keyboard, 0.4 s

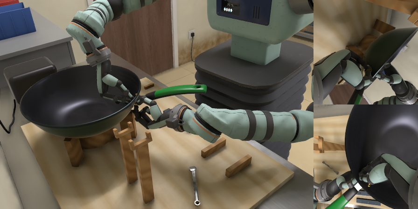R -99 380 601, 83 46 -31, -51 86 -8, 0, tips 12 34 104, 18 41 105, 3 39 105. L -83 394 601, -70 -45 56, 42 -88 -19, 0, tips 15 -28 91, 16 -45 92, 5 -37 56. Base. Camera 1397, -4 56 83, 100 7 0

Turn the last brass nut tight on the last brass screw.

L> d1 r1 w1 z2 thumb -1 10 4 index -2 -10 4 middle 0 0 2
